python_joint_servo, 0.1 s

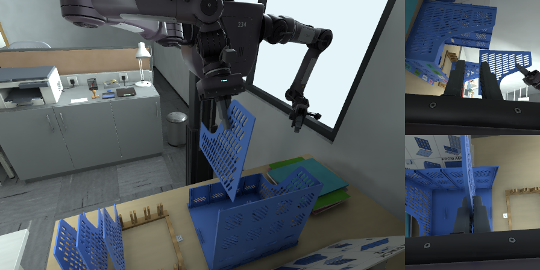R joints 113 57 -101 132 -77 -16 -15, 475 -179 471, 55 4 -84, 1 -100 -4, 2. L joints -10 85 -80 101 64 41 -29, 282 310 267, 69 -71 -14, 10 -10 99, 20. Torso joints 932. Base. Camera 879 -430 728, -78 34 -53, 38 92 4
right.servo_j([1.979, 0.988, -1.757, 2.307, -1.350, -0.283, -0.268])
right.gripper.move(0.002)
left.servo_j([-0.172, 1.492, -1.399, 1.767, 1.121, 0.707, -0.507])
left.gripper.move(0.020)
torso.move(0.932)
base.move(0.000, 0.000, 0.000)

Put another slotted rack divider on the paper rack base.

right.servo_j([2.161, 0.770, -1.851, 2.270, -1.327, -0.177, -0.068])
right.gripper.move(0.000)
left.servo_j([-0.172, 1.489, -1.399, 1.764, 1.122, 0.708, -0.507])
